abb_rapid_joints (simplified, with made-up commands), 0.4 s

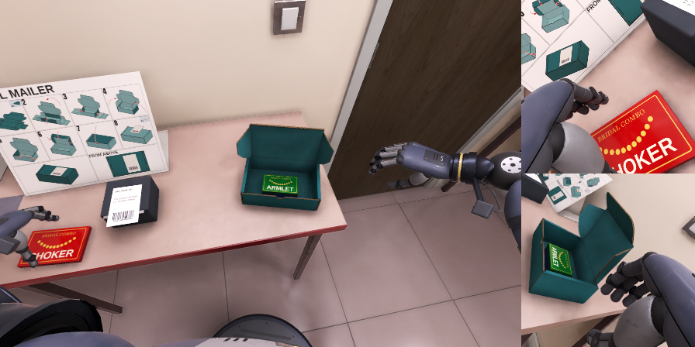R joints 17 45 -13 94 100 -67 -62, 516 -234 154, 16 39 -90, 34 84 43, 43, tips 15 18 124, 21 76 126, 4 75 125, -13 76 121, -27 78 109. L joints -46 35 48 107 61 -54 -13, 271 578 59, 0 0 -100, -97 -24 0, 96, tips 15 12 123, 21 -104 125, 4 -106 125, -12 -107 122, -27 -102 103. Torso joints 811. Base. Head 9 54. Camera 122 11 662, 58 9 -81, 15 -99 0
T_ROB_R: MoveAbsJ [17.3,44.6,-12.6,94.0,100.0,-66.5,-62.4], v10, fine, tool0;
T_ROB_R: g_MoveTo 42.5;
T_ROB_R: Set_thumb [14.9,17.9,124.4];
T_ROB_R: Set_index [21.3,75.9,125.6];
T_ROB_R: Set_middle [4.4,75.0,125.5];
T_ROB_R: Set_ring [-12.7,75.9,121.4];
T_ROB_R: Set_little [-27.4,77.9,109.0];
T_ROB_L: MoveAbsJ [-45.7,34.5,48.0,107.5,60.5,-53.6,-12.9], v10, fine, tool0;
T_ROB_L: g_MoveTo 96.0;
T_ROB_L: Set_thumb [14.6,11.9,123.1];
T_ROB_L: Set_index [21.2,-104.3,124.7];
T_ROB_L: Set_middle [3.8,-105.8,125.4];
T_ROB_L: Set_ring [-12.4,-107.0,121.7];
T_ROB_L: Set_little [-27.4,-102.2,103.4];
Set_torso [810.8];
Set_base [0.0,0.0,0.0];
Set_head [8.6,54.4];

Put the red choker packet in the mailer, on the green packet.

T_ROB_R: g_MoveTo 42.4;
T_ROB_R: Set_thumb [15.1,18.5,124.4];
T_ROB_R: Set_index [21.4,76.4,125.6];
T_ROB_R: Set_middle [3.9,75.6,125.7];
T_ROB_R: Set_little [-27.8,77.8,109.1];
T_ROB_L: MoveAbsJ [-43.3,32.8,43.4,103.1,58.6,-49.2,-15.2], v100, fine, tool0;
T_ROB_L: g_MoveTo 95.6;
T_ROB_L: Set_thumb [14.7,12.0,123.2];
T_ROB_L: Set_index [21.2,-106.1,124.7];
T_ROB_L: Set_middle [3.8,-106.0,125.3];
T_ROB_L: Set_ring [-12.3,-107.0,121.7];
T_ROB_L: Set_little [-27.9,-104.6,101.9];
Set_base [-0.1,0.0,0.0];
